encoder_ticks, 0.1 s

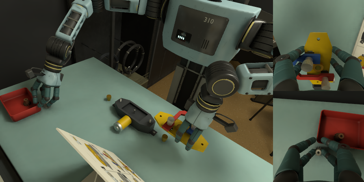R joints 94 55 -119 85 -103 39 -55, 618 -326 35, 50 5 -87, 9 -100 -1, 11, tips 19 -14 131, 19 14 131, -19 14 131, -19 -15 132. L joints 112 53 -120 121 -83 71 63, 401 182 102, -1 -3 -100, 100 -2 -1, 63, tips 19 39 131, 19 -40 131, -19 -41 131, -19 39 131. Torso joints 705. Base. Camera 796 229 524, -65 -45 -62, -64 76 12
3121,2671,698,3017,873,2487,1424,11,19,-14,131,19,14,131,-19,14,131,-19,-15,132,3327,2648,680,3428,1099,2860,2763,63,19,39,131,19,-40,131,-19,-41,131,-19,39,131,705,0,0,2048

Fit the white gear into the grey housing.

3123,2673,698,3022,871,2488,1427,11,19,-14,130,19,14,131,-19,12,131,-19,-12,131,3329,2652,681,3429,1102,2860,2760,48,19,13,126,19,1,118,-19,1,118,-19,0,118,705,0,0,2048
